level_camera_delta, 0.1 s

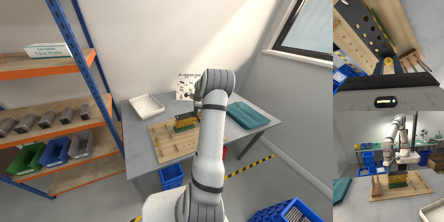R 226 568 668, 0 100 0, 14 0 99, 25. Base. Camera 1559, 0 64 77, 100 0 0

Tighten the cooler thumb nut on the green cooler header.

R500500500500502500475
